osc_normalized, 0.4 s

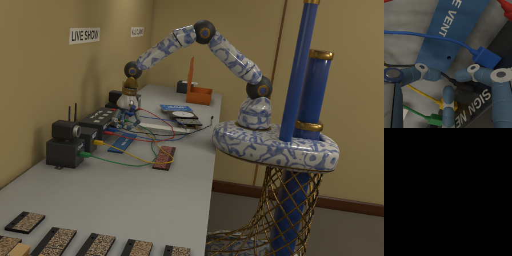R 610 107 37, 9 1 -100, 100 -3 9, 24, tips 0 -21 133, 16 10 133, -17 11 133. Base. Camera 220 1637 508, 6 -96 -27, -99 -10 12

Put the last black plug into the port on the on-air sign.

[-0.009, -0.003, 0.026, 0.000, 0.000, -0.007, 0.67, 0.000, 0.011, -0.001, 0.003, -0.010, 0.000, 0.013, -0.013, -0.002, 0.000, 0.000, 0.000]
